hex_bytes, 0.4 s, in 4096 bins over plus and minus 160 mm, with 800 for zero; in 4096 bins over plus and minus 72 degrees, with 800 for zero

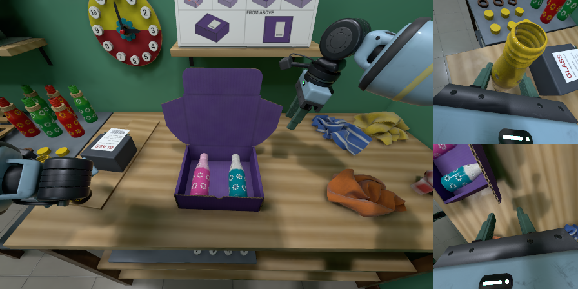R 217 278 404, -18 98 9, 21 -5 98, 46. L -406 385 261, -66 64 40, 52 1 85, 54. Base. Head 0 43. Camera 1250, 0 68 73, 100 0 0

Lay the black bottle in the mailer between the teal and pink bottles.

8008008008008008009528DB8AC46F7E87C583F910800800800800800
